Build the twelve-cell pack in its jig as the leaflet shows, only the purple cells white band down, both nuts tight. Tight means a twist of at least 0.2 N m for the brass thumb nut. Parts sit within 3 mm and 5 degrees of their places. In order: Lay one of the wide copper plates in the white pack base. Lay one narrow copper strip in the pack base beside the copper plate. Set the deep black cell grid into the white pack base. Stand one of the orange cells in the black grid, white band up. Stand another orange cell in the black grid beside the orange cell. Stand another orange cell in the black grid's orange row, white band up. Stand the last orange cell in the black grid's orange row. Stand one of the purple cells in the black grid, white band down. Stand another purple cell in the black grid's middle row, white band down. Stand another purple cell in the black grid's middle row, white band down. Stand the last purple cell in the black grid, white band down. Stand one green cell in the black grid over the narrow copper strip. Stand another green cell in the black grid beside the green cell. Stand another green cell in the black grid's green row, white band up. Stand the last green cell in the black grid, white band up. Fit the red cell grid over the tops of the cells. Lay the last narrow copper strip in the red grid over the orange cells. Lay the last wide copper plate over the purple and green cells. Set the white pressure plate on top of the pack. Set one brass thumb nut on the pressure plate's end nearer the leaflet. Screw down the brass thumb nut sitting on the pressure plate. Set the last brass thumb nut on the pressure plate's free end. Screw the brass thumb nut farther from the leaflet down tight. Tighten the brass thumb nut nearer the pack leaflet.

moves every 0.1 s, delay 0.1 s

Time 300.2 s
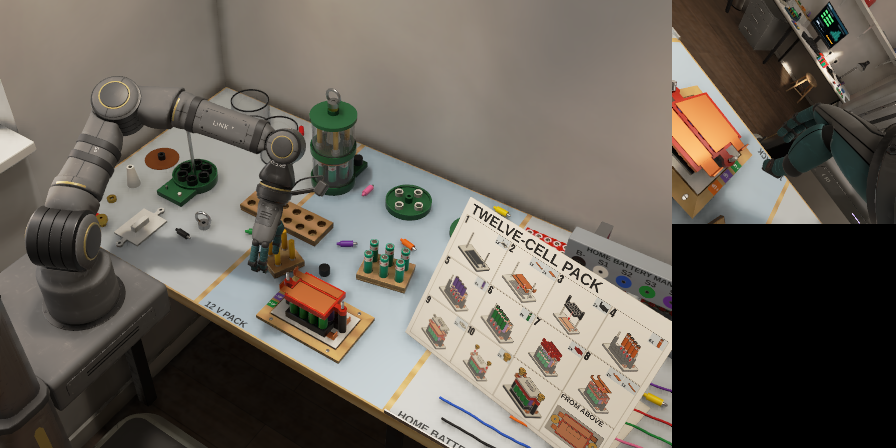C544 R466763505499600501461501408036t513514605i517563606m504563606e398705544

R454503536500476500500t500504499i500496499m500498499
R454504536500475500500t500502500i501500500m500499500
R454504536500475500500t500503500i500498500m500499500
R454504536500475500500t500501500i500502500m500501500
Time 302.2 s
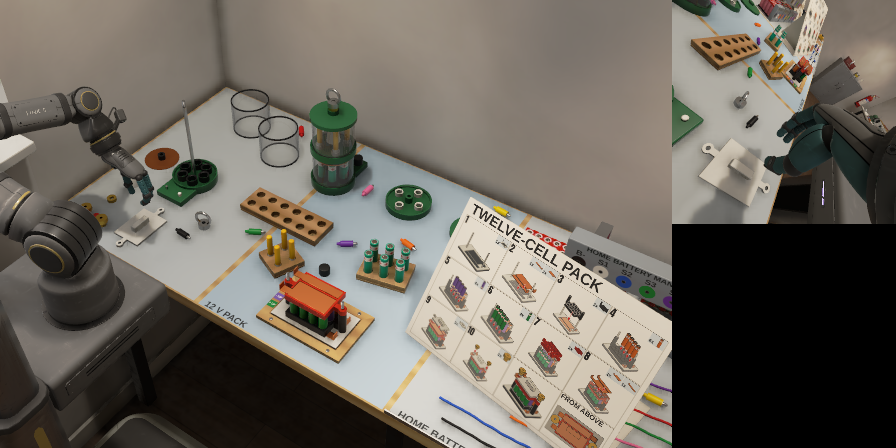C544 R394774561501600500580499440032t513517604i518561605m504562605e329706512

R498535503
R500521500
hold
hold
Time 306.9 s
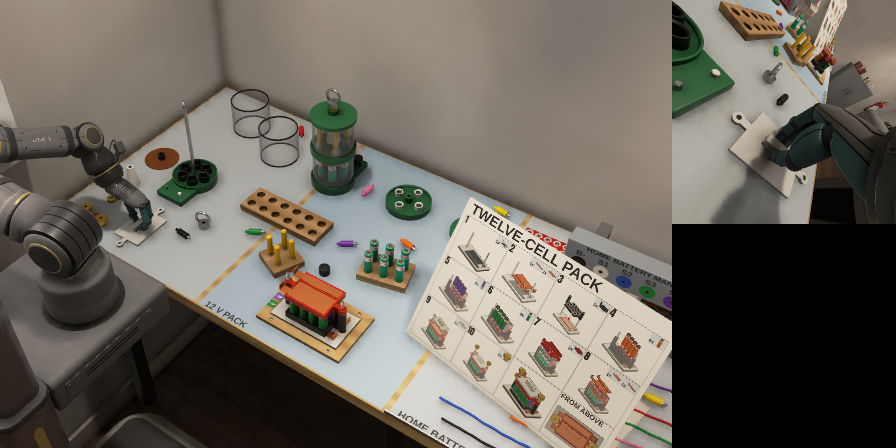C544 R392795562500600500583500444009t513527604i518549605m503549605e328714517

R517438500500492500500e504472483
R531441500500486500500e508472488
R545449499499481500500
R557463498500477500500
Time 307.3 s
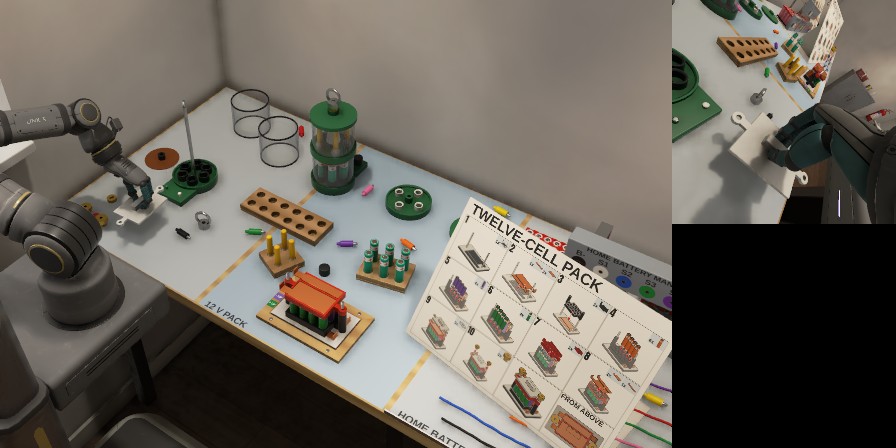C544 R396777562500600501586500450009t513527604i518549605m503549605e329706512

R565475496500475499500
R570487493500474499500
R572494490500474499500
R572498486500474499500
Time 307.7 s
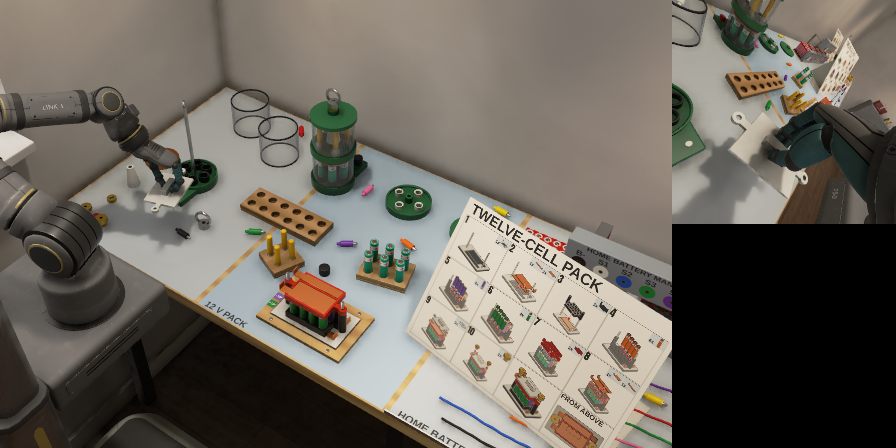C544 R414767562499600500596501473009t513527604i518549605m503549605e335696513

R571499483500475499500
R569500479500474499500
R568500475500474499500
R566501471501474499500
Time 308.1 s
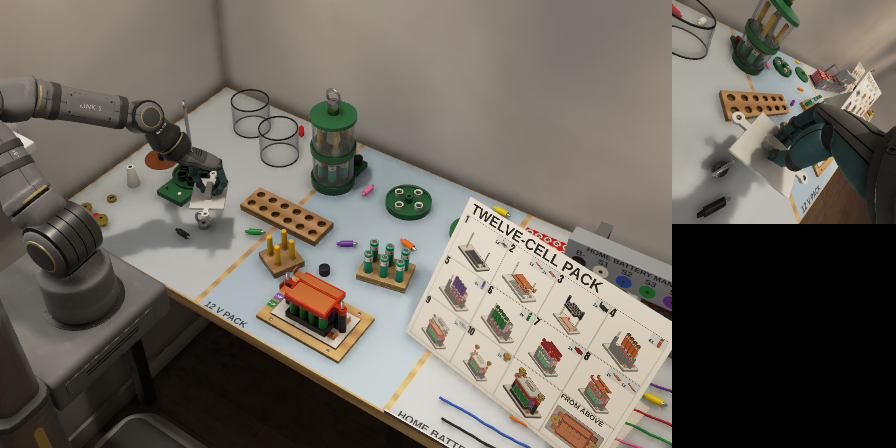C544 R436767557499600500600501501009t513527604i518549605m503549605e351684517

R563501468501475500500
R551500471501479499500
R538499476501484499500
R528498481501488499500
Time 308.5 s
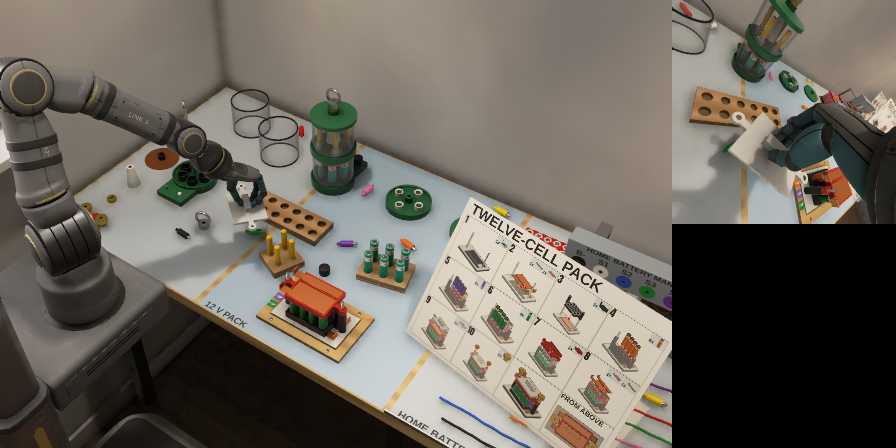C544 R456767548499600500596501528009t513527604i518549605m503549605e376672511

R523499483500490500500
R522499484500491500500
R521499483500491500500
R519498483501491499500
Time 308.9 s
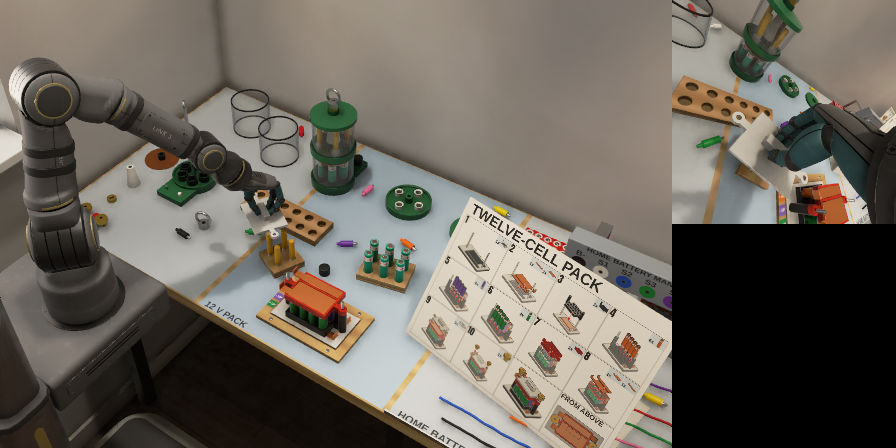C544 R464767542499600500592501540009t513527604i518549605m503549605e388669502

R518498481501492499500
R517498481500492499500
R517498482500491500500
R517499482500491500500
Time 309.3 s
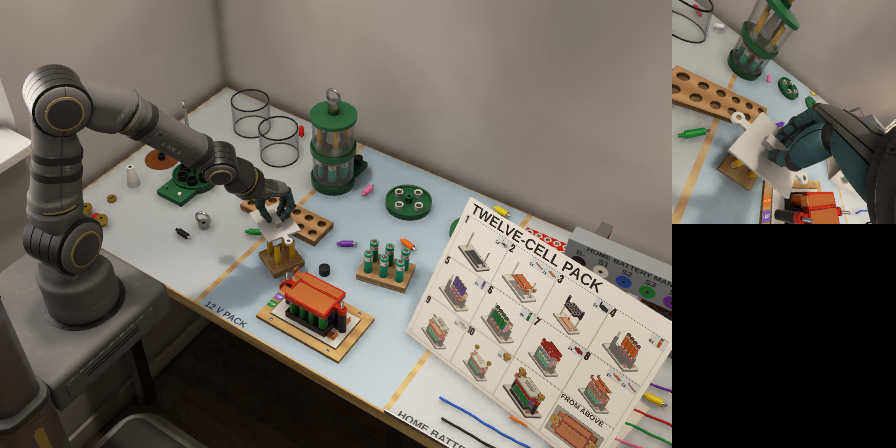C544 R469767536500600500588500548009t513527604i518549605m503549605e394669496

R521499474500488500500
R528500462500483500500
R533499449501478500500e527507496
R534499441501475499500
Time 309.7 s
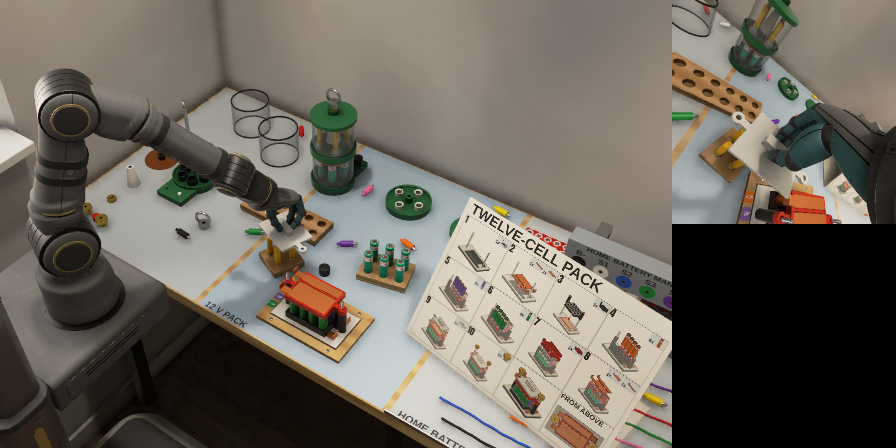C544 R475767529499600500581501558009t513527604i518549605m503549605e399669494

R531499437501476499500
R526500436500480499500t502512497m500496499
R521503443500486499500
R514508454499491500500
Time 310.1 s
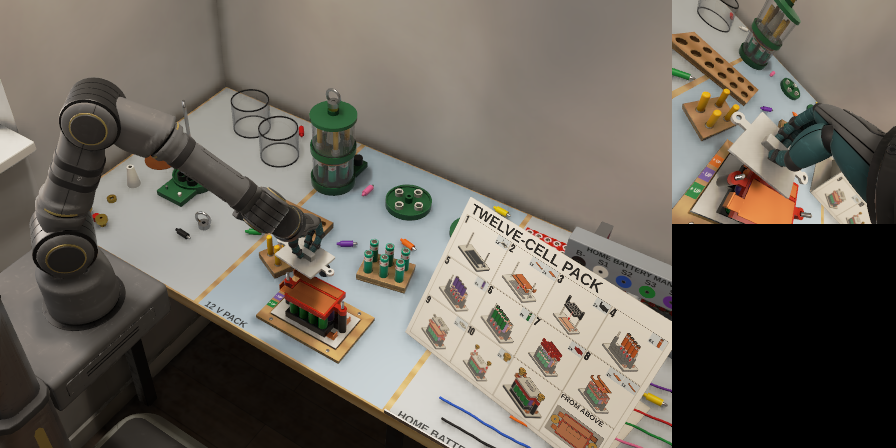C544 R485767510500600501564500577009t513527604i518549605m503549605e409673492

R509510470
R504508484499498500500
hold
hold
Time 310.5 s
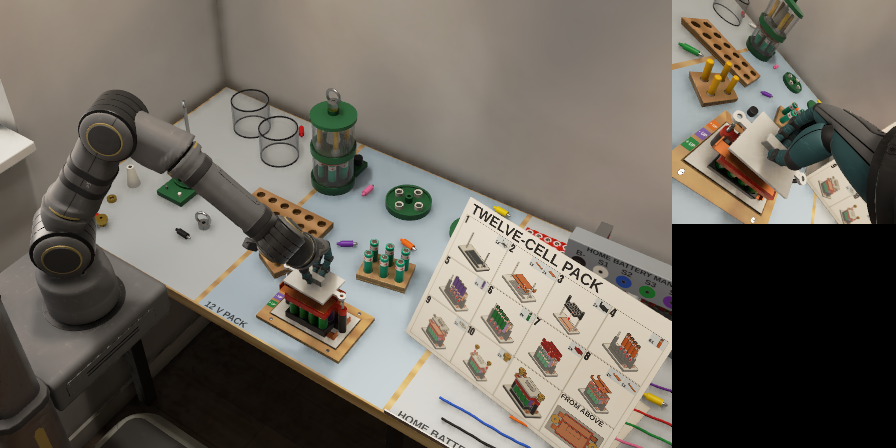C544 R489770498500600500558500581009t513527604i518549605m503549605e416676490

hold
hold
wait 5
R501500501499499500500
R500502501498497499500
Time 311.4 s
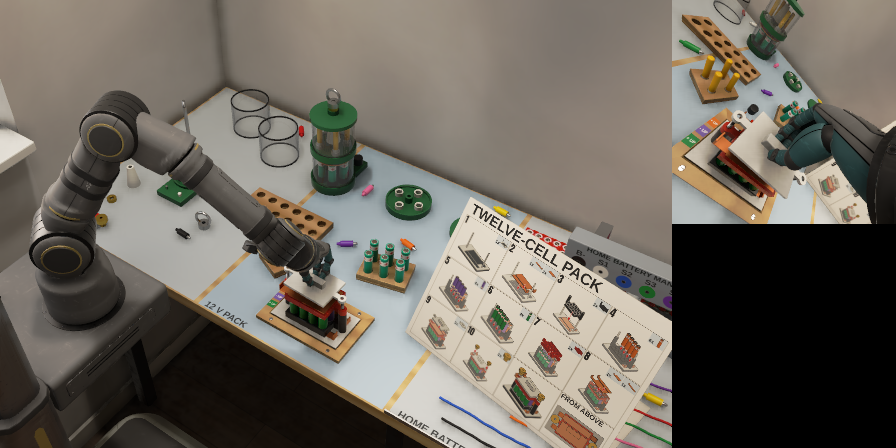C544 R489770498500600500558500581009t513527604i518549605m503549605e416676490

R500503502497497499500
hold
R500503501
R501504500
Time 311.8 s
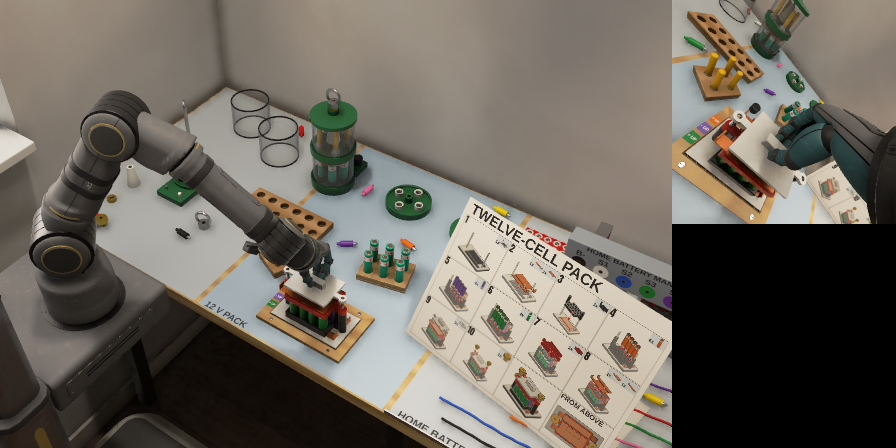C544 R489771498501600498556502583009t513527605i518549605m503549605e416676490

R501506500
R500507500
R500507501
R500508501
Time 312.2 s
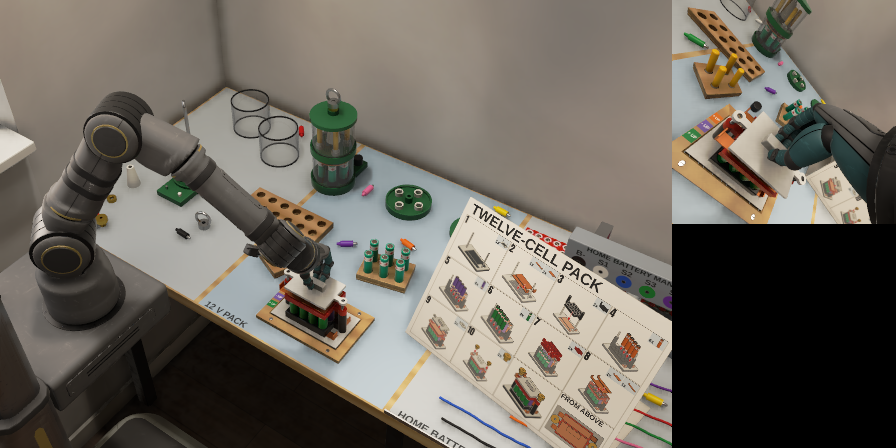C544 R489772498501600497556502583009t513527605i518549605m503549605e417677490

R500508501
R500508500
R500507500
R500506500
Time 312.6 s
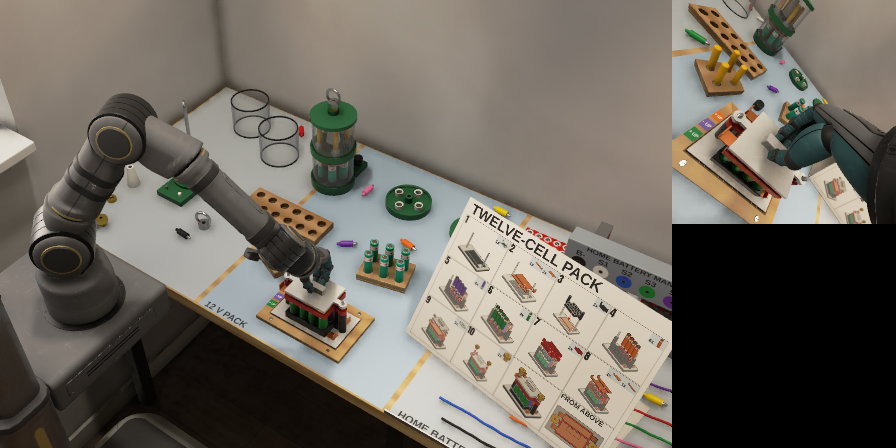C544 R489775498501600497556502583009t513527605i518549605m503549605e418678490

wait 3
Rt500510497i499494498
Rt500504499i500498499m500499499
Rt500499500i500501500m500501500
Rt500499500
Rt500498500i500502500m500502500
Rt500498500i500503500m500503500
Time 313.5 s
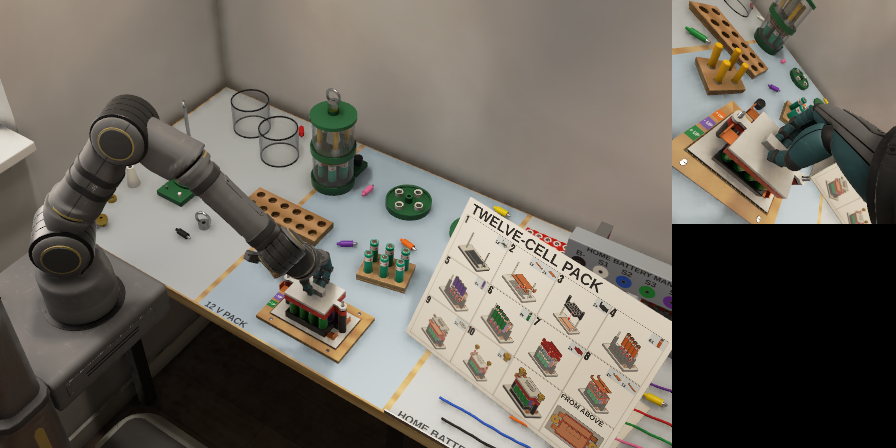C544 R489776498501600497556502583012t513525605i518550605m503550605e419678490

Rt500495500i500507500m500507500
Rt500494500i500508500
Rt500493500i500509500m500505500
Rm500503500
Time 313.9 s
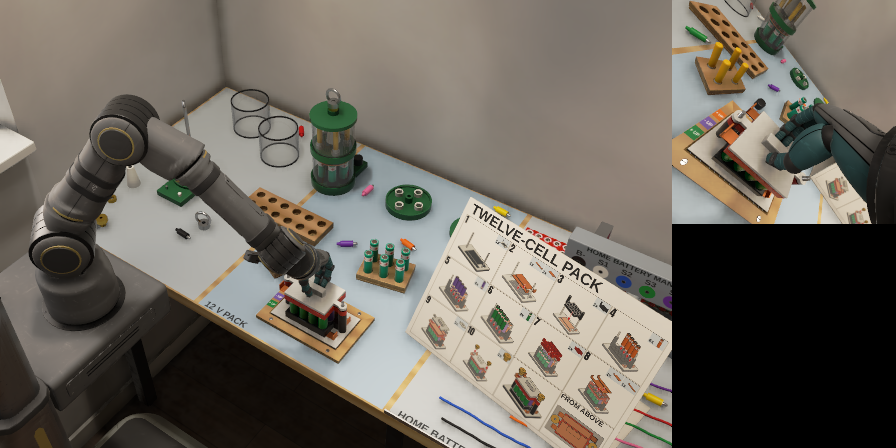C544 R489776498501600497556502583024t513520605i518557605m503557605e419678490

Ri500505501
Rt500501500
Rt500503500i500500501
Rt500506499m500499500
Rt500510498i500496499m500497499
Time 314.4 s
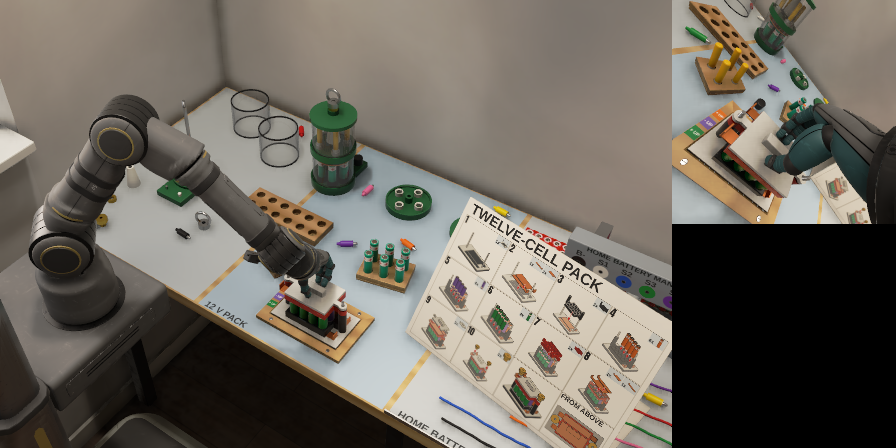C544 R489776498501600498556501583027t513519604i518559605m503558605e419678490

Rt501513497i500494498m500495499
Rt500498501i500499500m500501500
R501497501m500502501
R501489501t499492502
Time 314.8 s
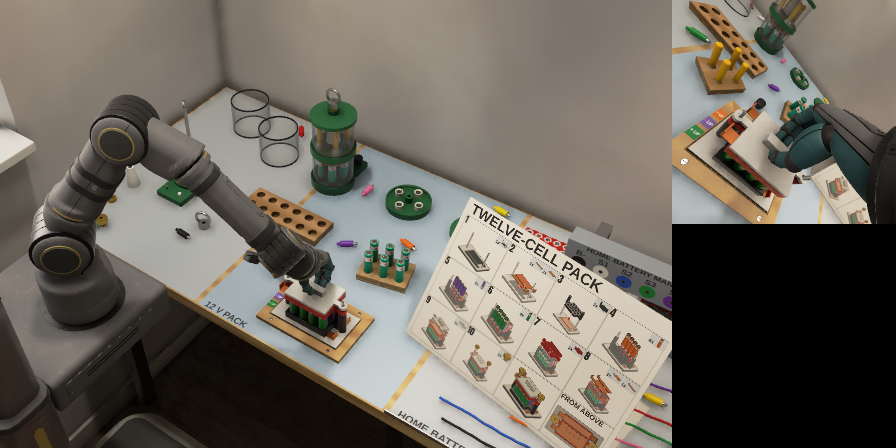C544 R489776498501600498556502583017t513525604i518555604m503556604e419678490

R501481501t500496500i500502501
R500474500t500499500
R500475500
R500482501
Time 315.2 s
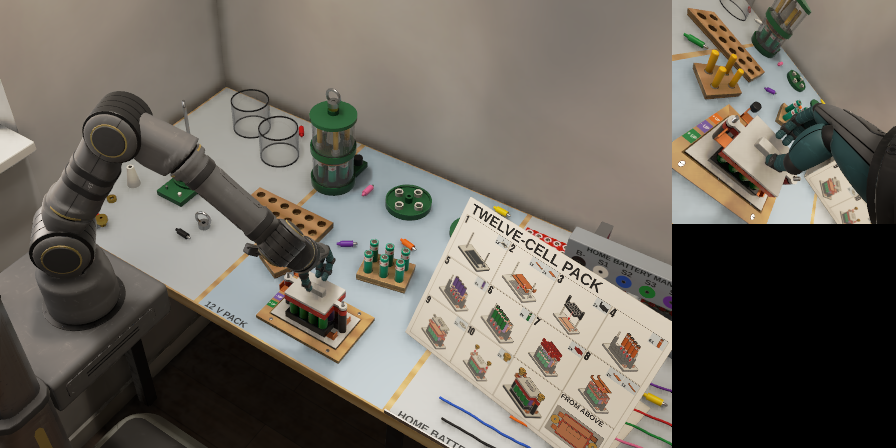C544 R489771498501600497556502583025t513520605i518558606m503558605e417676490

hold
hold
hold
hold
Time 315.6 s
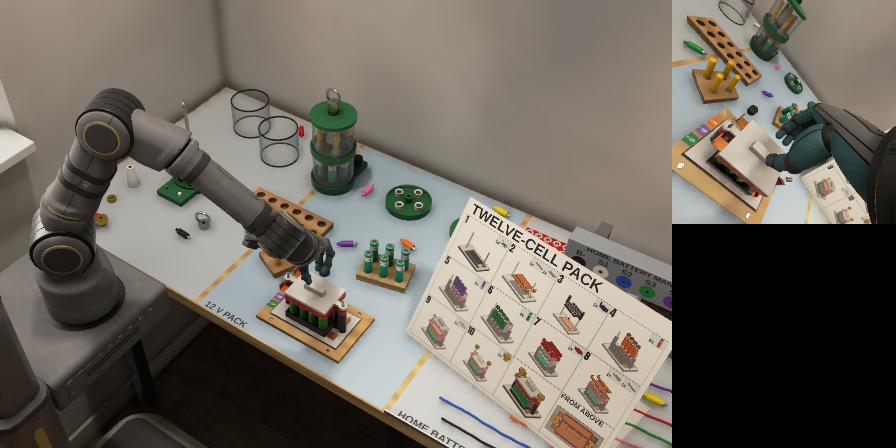C544 R489767498501600497556502583024t513521605i518558606m503558605e414675490

R500500500
B497495500
B490486500
B482474500
B475464500
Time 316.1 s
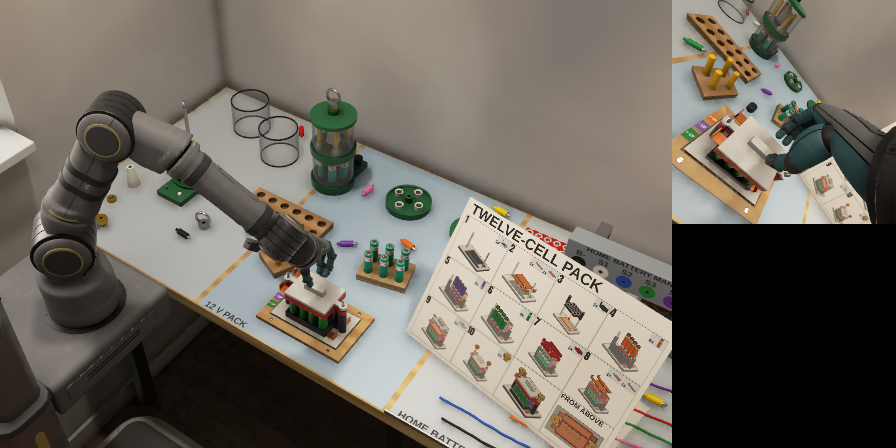C544 R491767493501600497556502583024t513521605i518558606m503558605e416675484

B469455500
B465449500
B463445500
B463445500
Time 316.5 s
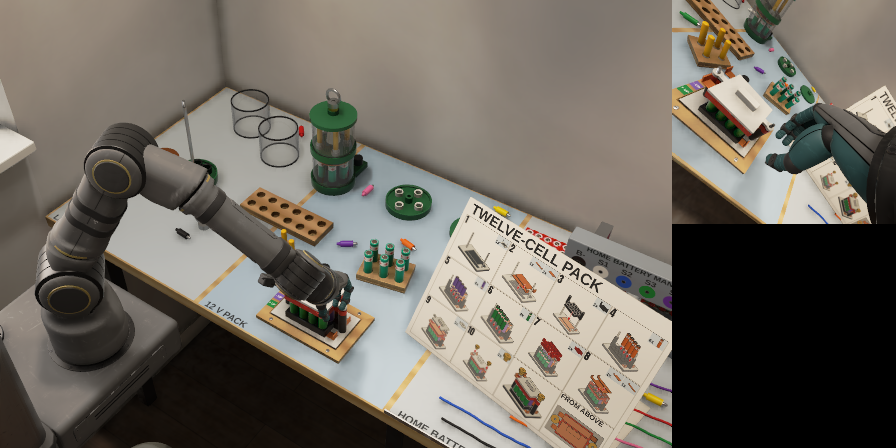C544 R500767469501600497556502583024t513521605i518558606m503558605e425675462

B464447500
B466452500
B471458500
B477467500
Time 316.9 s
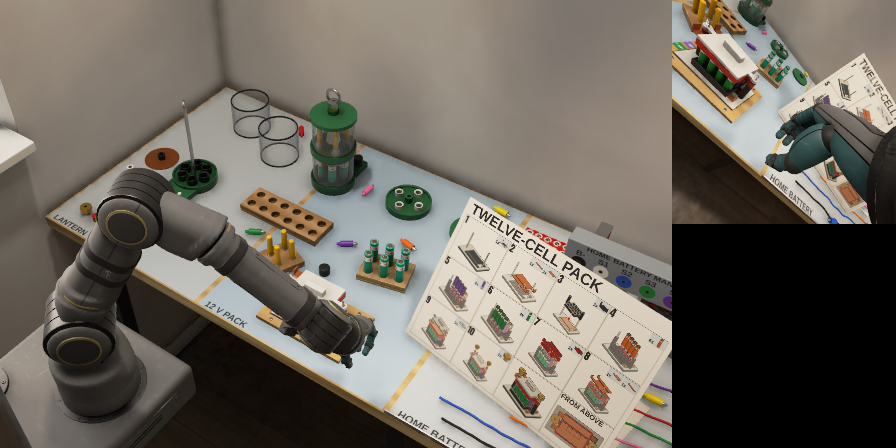C544 R508767448501600498556502583024t513521605i518558606m503558605e432675443

B485478500
B493490500
hold
hold
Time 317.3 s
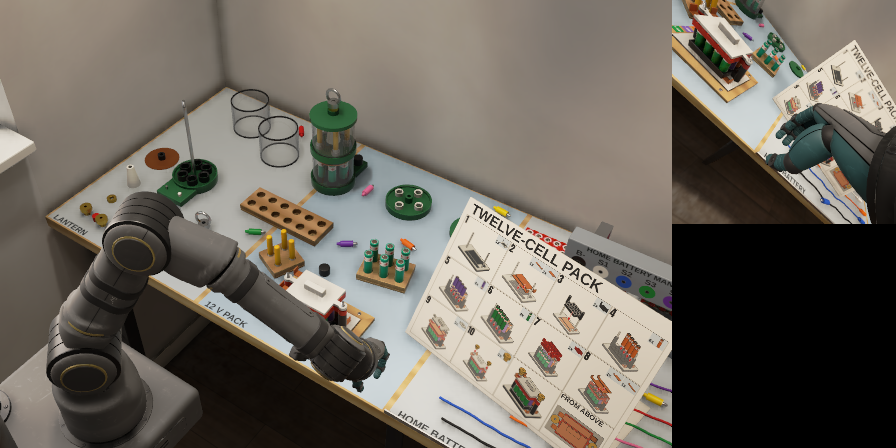C544 R512767439501600498556501583024t513521605i518558606m503558605e437675432

hold
hold
hold
hold
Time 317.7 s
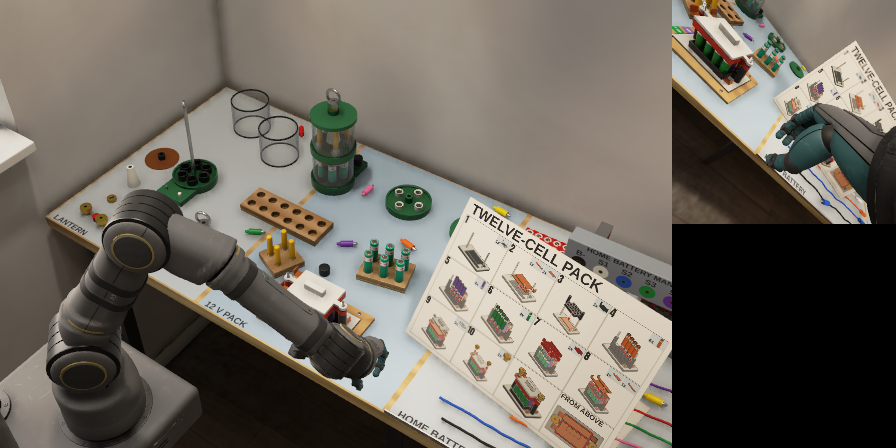C544 R511767440501600497556502583024t513521605i518558606m503558605e436675432

Ri500501500
Rt500495501i499507501m500494496
Rt500485501i498518501m501484484
Rt500475500i496523500m502479468
Rt501477499i496521498m502485466
Rt501484498m501495474
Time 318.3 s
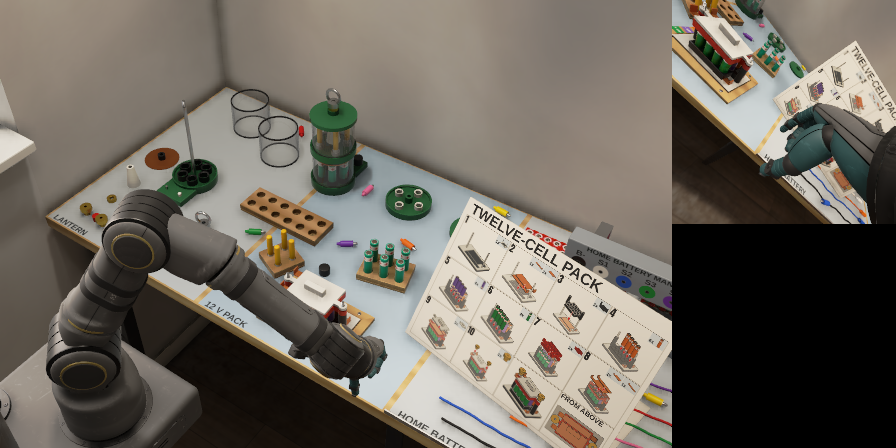C544 R511767440501600497556502583047t513499606i514581606m505537576e436675432

Rt500490498i498508498
Rm500501494
Rm500500498
R500494501t500507501i500496501
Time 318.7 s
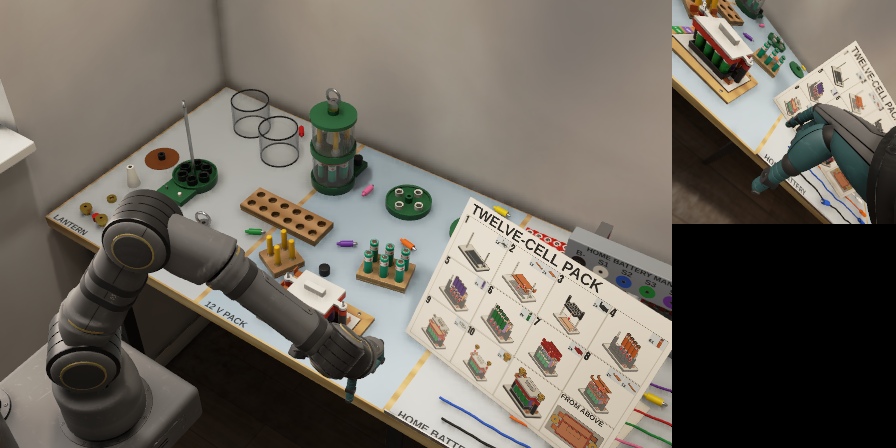C544 R511767440501600497556502583059t513490604i513587604m505537563e436675432

R499481503t500513501i500491501
R494473512t500515501i500488501
R483478530500499500500t500511500i500492499
R473489548500498500500t500511499
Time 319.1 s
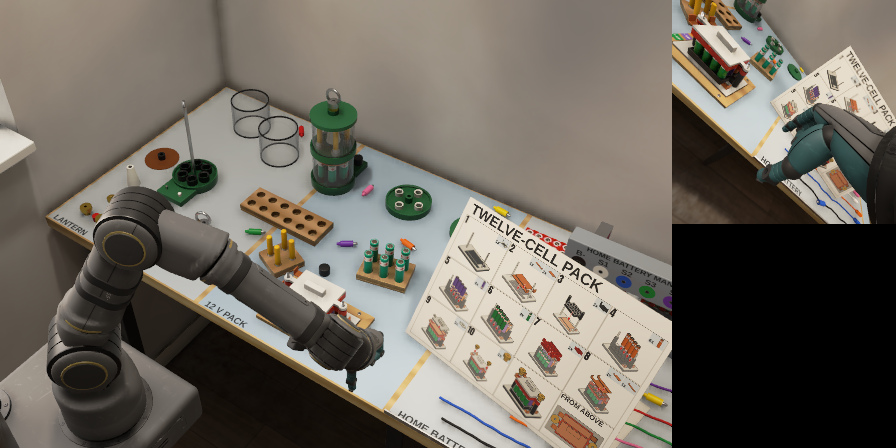C544 R511762442501600497556502583040t513503605i513575607m505537563e434674432

R465499559500497500500t500505500i500495499
R462502562500496500500t500505500
R460503563500495500500t500504500i500495500
R458503562501494501500i500495500
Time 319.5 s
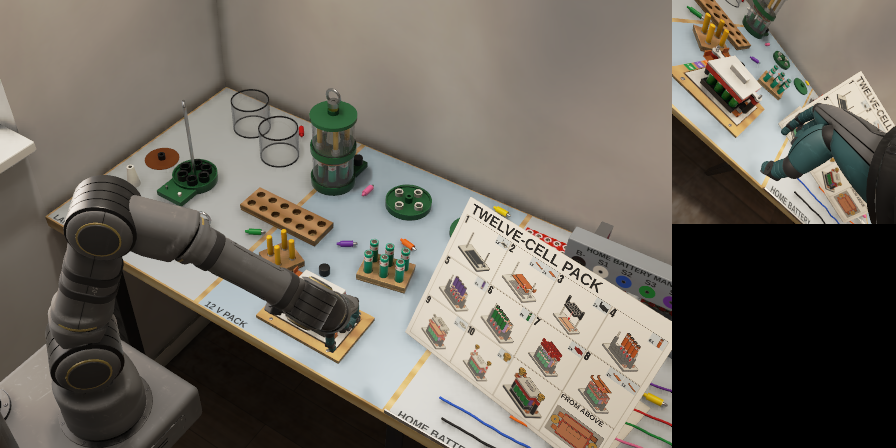C544 R500761459502600497553501585030t513511605i513570606m505537563e424670433

R456504561501493501500i500495500
R455504559501493501500t500502500
R454504558500493500500t500499500i500499500
R453503558500494500500t500501500
